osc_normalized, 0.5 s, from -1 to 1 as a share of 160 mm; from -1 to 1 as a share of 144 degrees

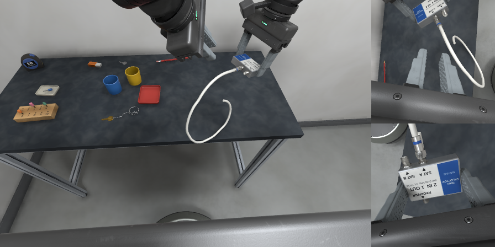R 524 -204 1037, -5 19 -98, 87 49 5, 74. L 467 -77 1119, 36 -55 -76, -87 11 -49, 20. Camera 122 -4 1342, 57 -3 -82, -6 -100 0

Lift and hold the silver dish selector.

[-0.157, -0.109, 0.032, 0.004, 0.017, -0.156, -0.17, -0.022, -0.323, -0.109, 0.000, 0.000, 0.000, 0.64]
